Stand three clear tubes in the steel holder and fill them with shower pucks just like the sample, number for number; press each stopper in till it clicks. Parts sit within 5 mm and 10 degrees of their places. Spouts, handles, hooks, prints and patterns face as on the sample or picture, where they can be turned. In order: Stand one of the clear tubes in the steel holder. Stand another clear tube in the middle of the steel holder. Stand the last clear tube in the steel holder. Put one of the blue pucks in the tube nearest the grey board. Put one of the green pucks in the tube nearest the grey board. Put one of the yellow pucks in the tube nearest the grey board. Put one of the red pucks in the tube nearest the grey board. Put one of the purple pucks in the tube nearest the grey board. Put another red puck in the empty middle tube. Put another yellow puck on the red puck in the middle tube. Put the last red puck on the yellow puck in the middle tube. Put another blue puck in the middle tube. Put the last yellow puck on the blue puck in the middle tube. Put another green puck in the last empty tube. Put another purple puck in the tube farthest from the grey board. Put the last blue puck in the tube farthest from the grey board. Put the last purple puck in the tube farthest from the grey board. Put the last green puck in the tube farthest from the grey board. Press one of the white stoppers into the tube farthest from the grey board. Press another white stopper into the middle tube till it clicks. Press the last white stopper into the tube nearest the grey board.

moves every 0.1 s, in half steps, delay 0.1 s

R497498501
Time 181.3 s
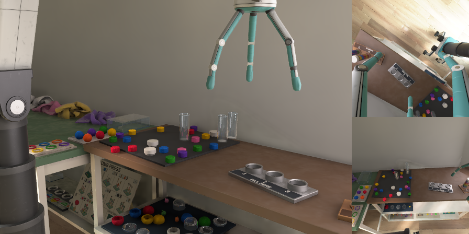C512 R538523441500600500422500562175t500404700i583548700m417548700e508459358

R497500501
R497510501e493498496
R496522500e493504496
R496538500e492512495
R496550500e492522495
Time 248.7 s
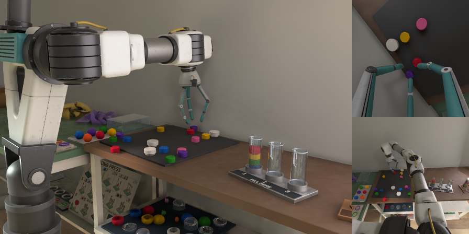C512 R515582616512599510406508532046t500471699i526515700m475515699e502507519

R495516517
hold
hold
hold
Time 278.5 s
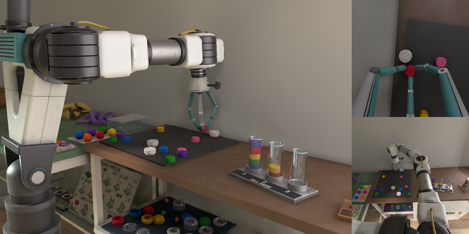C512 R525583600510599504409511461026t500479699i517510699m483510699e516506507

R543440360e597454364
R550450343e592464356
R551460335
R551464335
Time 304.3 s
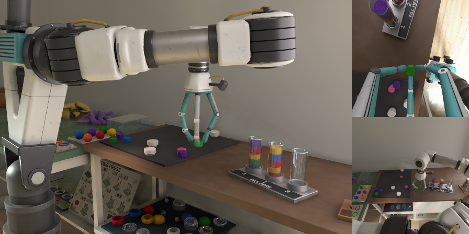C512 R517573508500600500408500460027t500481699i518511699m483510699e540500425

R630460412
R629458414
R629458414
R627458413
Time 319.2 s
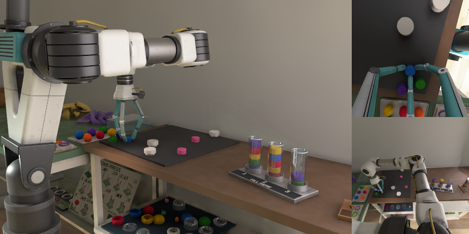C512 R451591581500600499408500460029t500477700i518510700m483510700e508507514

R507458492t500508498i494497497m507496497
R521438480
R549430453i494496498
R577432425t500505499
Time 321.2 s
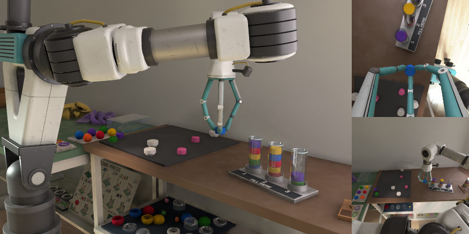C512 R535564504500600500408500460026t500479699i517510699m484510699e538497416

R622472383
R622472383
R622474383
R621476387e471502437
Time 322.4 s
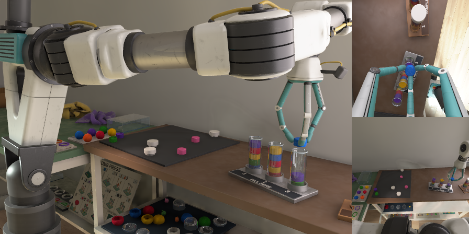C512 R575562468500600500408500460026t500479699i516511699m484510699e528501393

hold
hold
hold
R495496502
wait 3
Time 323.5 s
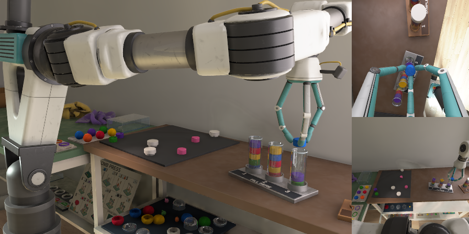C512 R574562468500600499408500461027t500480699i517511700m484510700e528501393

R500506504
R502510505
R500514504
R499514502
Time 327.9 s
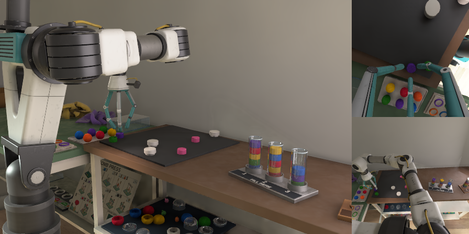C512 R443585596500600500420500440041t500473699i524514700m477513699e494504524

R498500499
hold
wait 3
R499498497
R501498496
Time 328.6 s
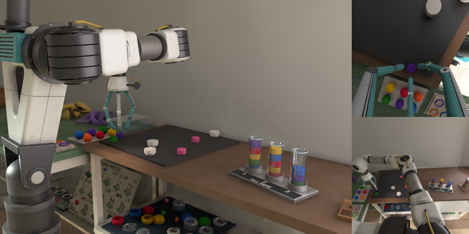C512 R443586596500600500420500440041t500473699i524514700m477513699e494505524

hold
hold
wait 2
R493510497500498500500
R491520496
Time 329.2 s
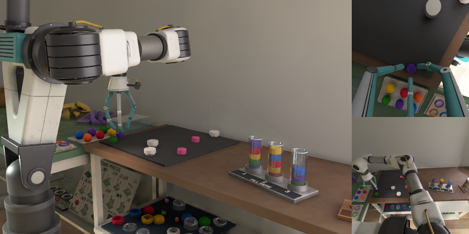C512 R443586596500600500420500440041t500473699i524514700m477513699e495505524

R491530496
R494528498t500502500i497498499m502499500
R496522499t500508500i495497499m506496500
R498514499t500510500m508495500
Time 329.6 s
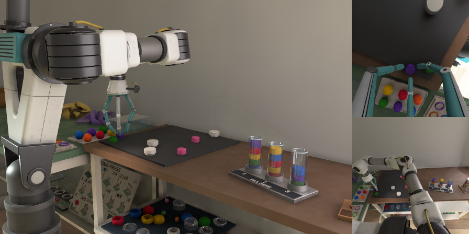C512 R442589596500600500421500439041t500473699i523514700m477513699e495507524

Rt500504500i496498500m503498500
R498502499t500503500i496498500m503498500
Rt500503499i497498499m503498499
R498498499t500505498i495497498m506497498
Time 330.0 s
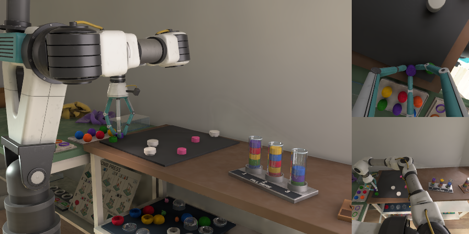C512 R442591596500600500421500439027t500481699i519511699m483510699e494508524

R498492499t500504499
R499480497
R508458490
R522438477
R552430450
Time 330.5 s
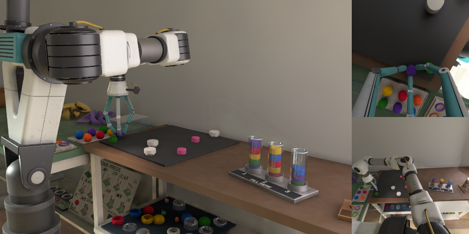C512 R443589595500600500421500439027t500482699i519511699m483509699e495506524

R581434422
R604448397
R617462385
R624470379
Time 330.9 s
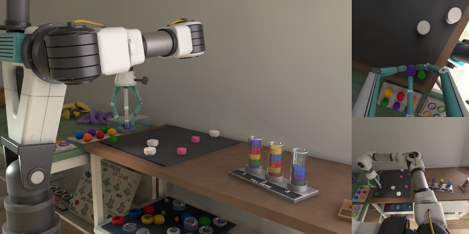C512 R456578583500600501421500439027t500482699i519511699m483509699e513499509

R624474379
R624474379t500504499i494497499
R624476379i494497498m506497498e584486355
R624476379
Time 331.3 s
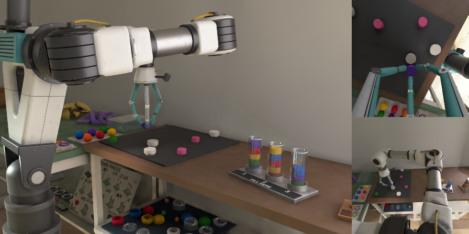C512 R474574566500600501421500439027t500482699i519511699m483509699e526497493

R624476379
R623474381t500505498
R623474381
R624474379
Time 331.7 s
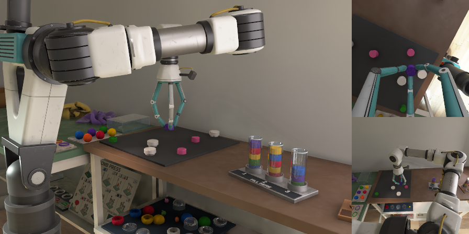C512 R495571546500600501421500439026t500482699i519511699m483509699e537496467

R622476379499500497500e516500336
R622476379
R623474381
R623474381
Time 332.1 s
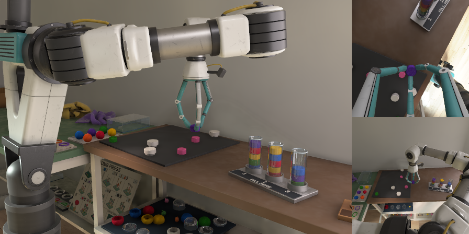C512 R516567526500600501421501439026t500483699i519511699m483510699e541496441

R623474381
R624476379
R624474379
R624474379e467510394
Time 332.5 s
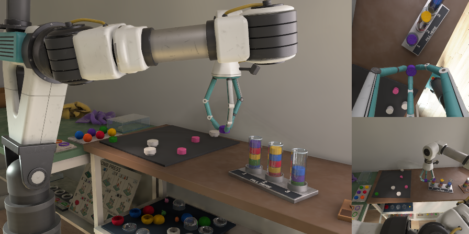C512 R536563507500600501421500439026t500483699i519511699m483510699e538498418

R624474379e466506407
R621476380e467504420
R620476384
R610486393
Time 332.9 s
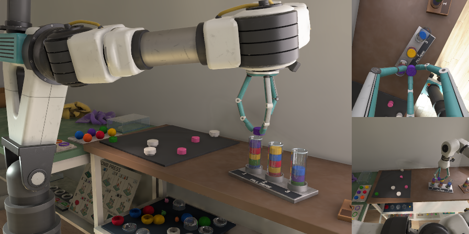C512 R557559487500600501421500439026t500483699i519511699m483510699e533499402

R593498408
R565516435
R536526463
R515522484t500503499i493497498m507497498
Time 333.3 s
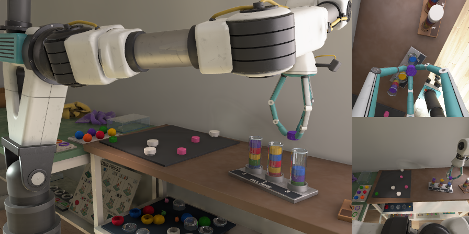C512 R573559471500600501421500439026t500483699i519511699m483510699e529501394

R502514494
hold
hold
hold
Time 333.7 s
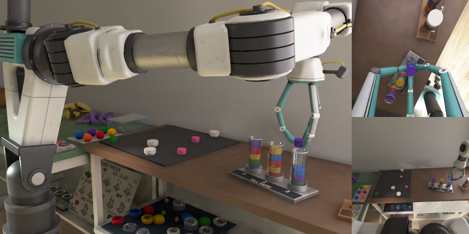C512 R576562469500600500421500439026t500482699i519511699m483510699e529502393

R497496501
hold
R497494503
hold
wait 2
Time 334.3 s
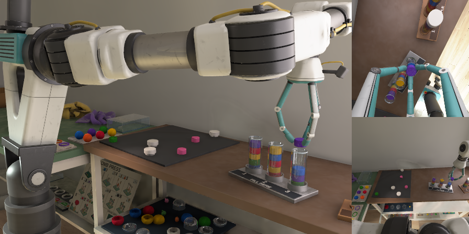C512 R576562469500600500421501439026t500482699i519511699m483510699e529502394

R496496500
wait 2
R497504501499500504500
R497512501498500506500
R497518501
R498518499499500504500t500503500i495498499m505497499
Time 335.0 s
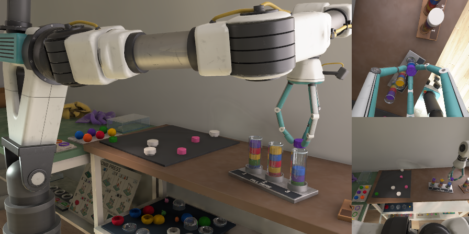C512 R576564469498600499421498439026t500482699i519511699m483510699e529502395

R496514499t500501500i498499500m502499500
Rt500499500i501500500m499500500
R496504500i501501500m499501500
Rt500498500i502501500m498501500
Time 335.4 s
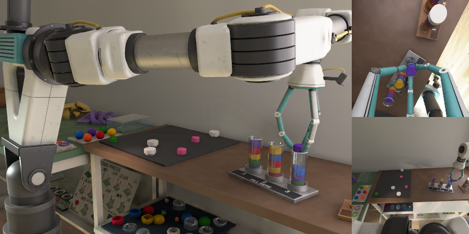C512 R575566469497600499421497439029t500481699i520512699m482510699e530502395

R496494500t500497500i502501500m498501500
R497486501t500494500i504502500m496503500
R491466505t500495500i502501500m496502500
R482450512t500496500m497502500
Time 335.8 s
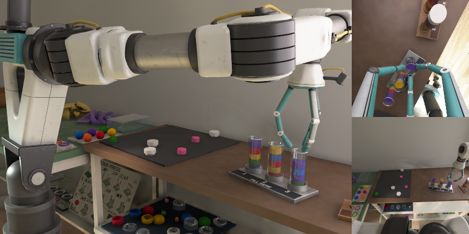C512 R575565469497600499421497439037t500476699i523514699m479512699e530503395

R456446534
R430456556e507484516
R401476581t500499501e514488529
R382496597e517490537
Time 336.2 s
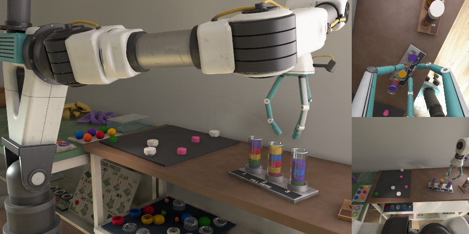C512 R569558475498600499421498439041t500473699i523514699m477514700e530501396

R368512604500500500500e521494545
R364520609e525494557
R362520608e526492569
R362522609e529492585
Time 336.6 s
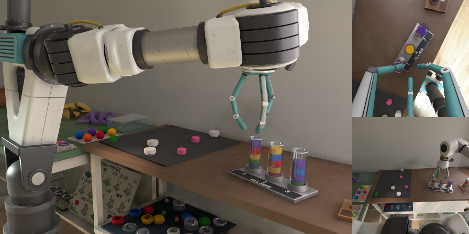C512 R548560492498600499421498439041t500473700i523514699m477514700e534498404

R364522609
R364522609500500500500
R363520607
R362520609e517490625
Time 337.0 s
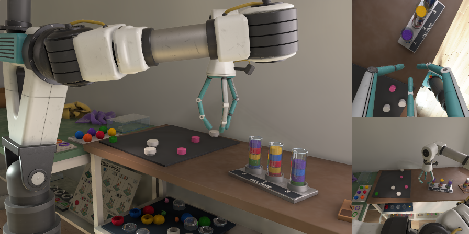C512 R526564510499600499421498439041t500473700i523514699m477514700e539497420

R363522607502500501500
R364522609
R362522609
R362520609503500499500
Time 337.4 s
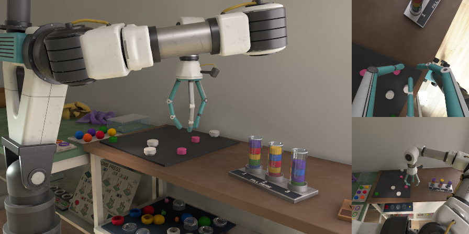C512 R504568527499600499421498439041t500473700i523514699m477514700e541495444

R363520607
R364520607e455498656
R364522607
R364522607
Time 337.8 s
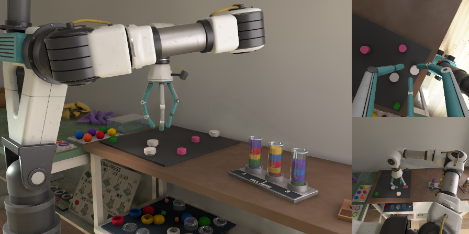C512 R483571545500600499421499439041t500473700i523514699m477514700e536495471

R362522609
R362522609
R363522607
R365524606
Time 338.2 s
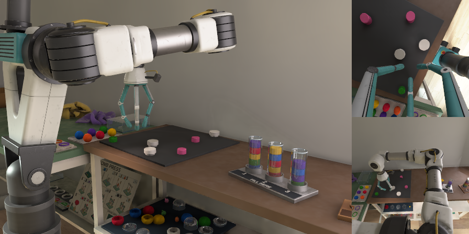C512 R458576565500600499421499439041t500473700i523514699m477514700e519496502

R378530596
R394536583
R426542556
R456542534503500499500
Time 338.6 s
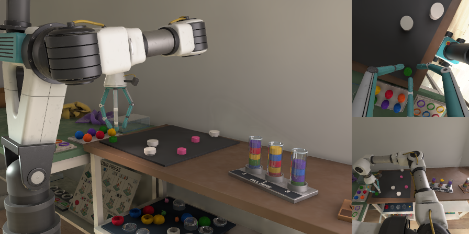C512 R441580578500600499421499439041t500473700i523514699m477514700e506499515

R481530514
hold
R497504501
R498500499
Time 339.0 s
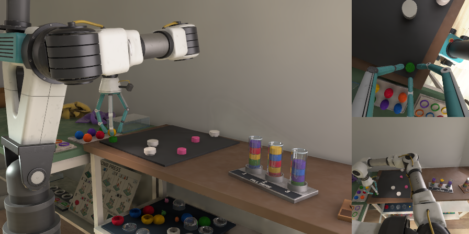C512 R438585581500600500421500439041t500473700i523514699m477514700e501502519

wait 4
R499500497
hold
hold
hold
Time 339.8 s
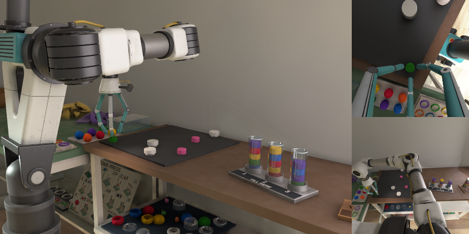C512 R438586581500600500421500439041t500473700i523514699m477514700e501503519

R500508500
R500520500
R502528501
R500530500t500504500i498499500m502498500
